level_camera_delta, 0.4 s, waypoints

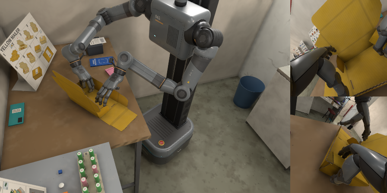R -305 903 928, -7 99 -8, 73 0 -68, 64, tips 17 7 123, 27 87 124, 6 87 124, -13 40 67. L -154 850 805, -9 99 -15, 52 17 84, 96, tips 17 35 108, 32 -128 108, 6 -129 109, -20 -128 106. Base. Camera 1743, 4 72 69, 100 -5 0

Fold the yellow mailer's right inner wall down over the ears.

R499505502501500499499t500499500i500500500m500500500r500500502 L502524510502495499500t500500499i500500500m500500500r500500500 B500500500
